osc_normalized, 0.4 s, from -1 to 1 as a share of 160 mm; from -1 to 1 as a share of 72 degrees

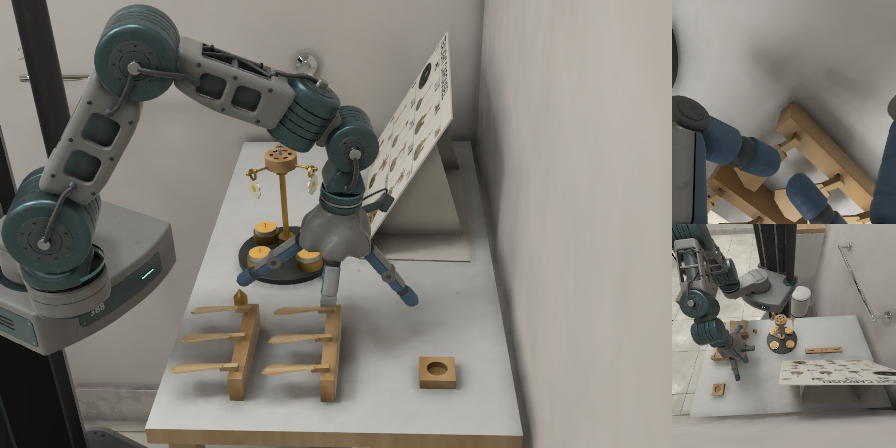R 485 151 64, -13 -7 -99, 50 -87 0, 14, tips 0 -17 127, 124 0 138, 0 16 127, -124 0 138. Base. Camera 1058 -693 803, -47 72 -52, 85 53 -3

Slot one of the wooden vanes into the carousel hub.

[0.013, -0.013, -0.039, -0.006, 0.005, -0.010, 0.80, 0.000, 0.000, 0.000, 0.000, 0.000, 0.000, 0.000, 0.000, 0.000, 0.000, 0.000, 0.000, 0.000, 0.000, 0.000]
